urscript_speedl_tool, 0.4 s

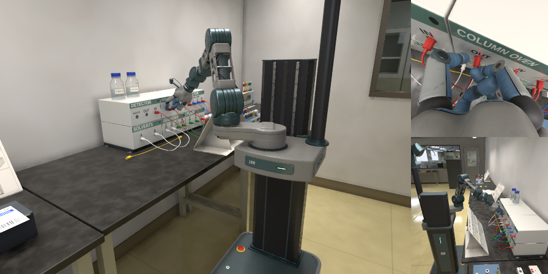R -185 262 1449, -56 74 38, 75 26 61, 10, tips 0 -42 157, 3 0 151, 0 -13 138, 23 0 98. Base. Camera 1250, -1 29 96, 100 2 0

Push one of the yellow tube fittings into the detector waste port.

speedl(in_tool([-0.003, -0.001, -0.069, 0.00, 0.00, 0.00]), a=5)
rq_move(228)
set_thumb([0.000, 0.000, 0.000])
set_index([0.000, 0.000, 0.000])
set_middle([0.000, 0.000, 0.000])
set_ring([0.000, 0.000, 0.000])
set_base([0.000, 0.000, 0.000])
